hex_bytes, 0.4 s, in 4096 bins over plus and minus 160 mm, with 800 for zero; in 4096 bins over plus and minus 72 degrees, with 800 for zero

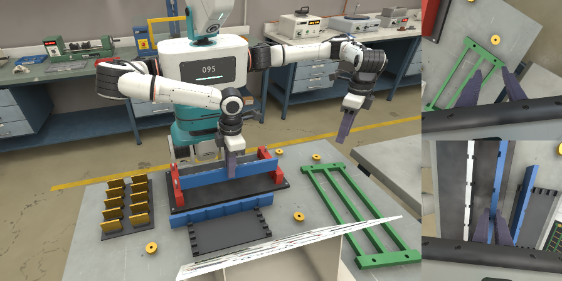R 41 541 563, 0 100 0, 24 0 -97, 12. L 440 483 666, 0 100 1, 65 0 76, 46. Base. Camera 1464, -3 59 81, 100 4 0

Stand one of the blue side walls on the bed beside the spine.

7FC7F7855800800800FFF800800800800800800A46800800800
